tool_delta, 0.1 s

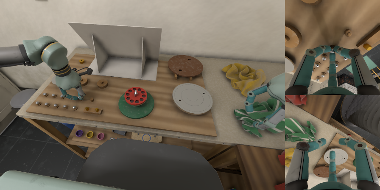R 332 310 179, 0 100 0, -99 0 14, 40, tips 0 -28 146, 24 14 147, -24 14 147. L -304 463 376, 0 100 0, 87 0 -49, 10, tips 0 12 146, 12 -7 146, -12 -7 146. Base. Head 8 50. Camera 1358, 0 77 64, 100 0 0

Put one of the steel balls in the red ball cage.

R500500500500500500501t500500500i500500500m500500500 L511520458500500500490t500492496i490506495m510506494 B500500500
